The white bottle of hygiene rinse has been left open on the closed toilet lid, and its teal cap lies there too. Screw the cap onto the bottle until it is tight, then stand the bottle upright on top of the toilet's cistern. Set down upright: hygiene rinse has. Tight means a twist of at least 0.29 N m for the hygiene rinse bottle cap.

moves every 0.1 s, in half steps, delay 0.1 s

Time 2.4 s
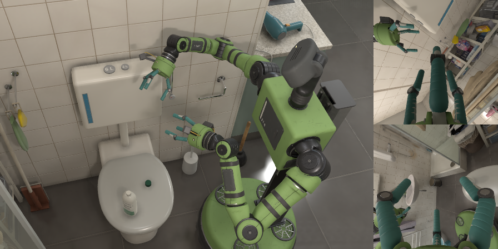C554 R480795499457548423436544563102e559800577 L507790458422529555495585447062e572812371

R452554443492494471500 L491618547513468464500e503562581
R455552445492494471500 L493612546515470465500e491528556
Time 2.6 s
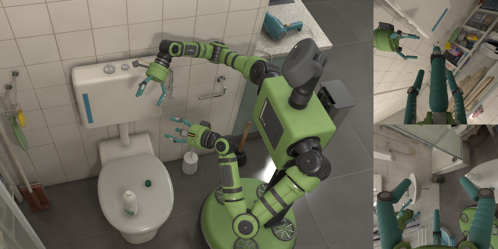C554 R476800495463550421440552561102e553802572 L506800462421536549508587451062e572817378

R458550449493494474500 L493606546514472467500e457452506
R458552449492494471500 L493610543514470467500e429396486
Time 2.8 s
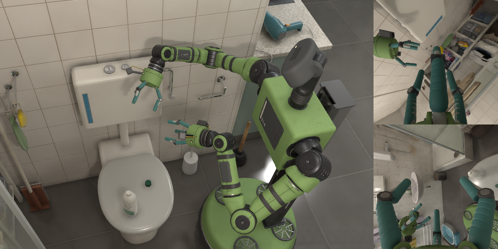C554 R473804491469550420443558558102e548805567 L506809466420542544521587456062e572822384

R455554445492494471500 L490614539513468464500e426394502
R454554444492494471500 L489618537514468462500e448438530
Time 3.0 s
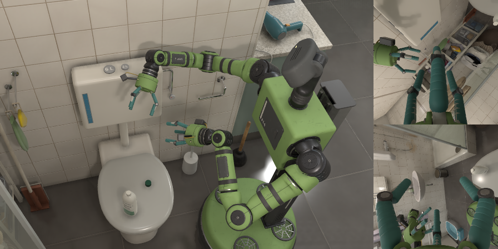C554 R469809487474551418447563556102e544807561 L505817470421547539532586461062e567815383

R456552448493494472500 L491610538513470464500e468484551
R465544457493494477500 L494592535512476470500e485512553
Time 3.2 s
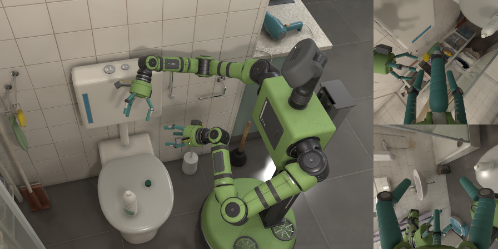C554 R465813482480550416451569553102e539808555 L504827473423554534544584468062e562808385

R475534465495496482500 L498570528509480478500
L499542515
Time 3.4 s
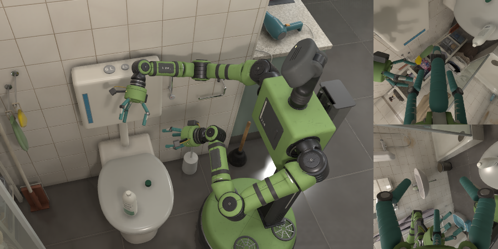C554 R462817478485550415455573551102e536808549 L503835476425559531553581474062e560809389

R494508490 L501522507
L501506503
